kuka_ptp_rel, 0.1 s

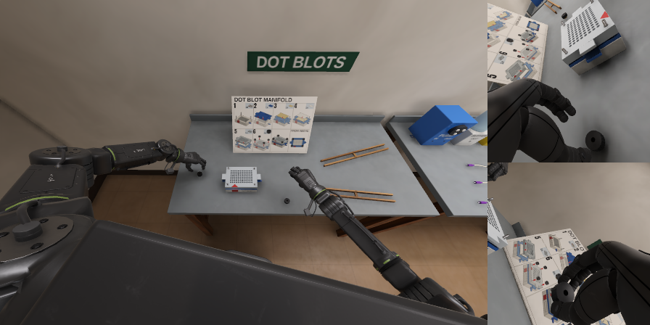R joints 11 38 -45 87 3 13 13, 512 -120 124, 66 32 -68, 36 66 66, 17, tips 13 23 104, 20 53 105, 5 53 105, -9 36 47, -18 35 43. L joints 51 58 -93 70 -47 30 97, 479 332 64, 1 0 -100, -53 85 -1, 41, tips 13 -12 105, 20 -66 106, 5 -66 105, -8 -33 55, -18 -33 50. Torso joints 872. Base. Camera 123 16 749, 54 12 -83, 22 -98 0

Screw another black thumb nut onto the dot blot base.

R: GRIP(2.5)
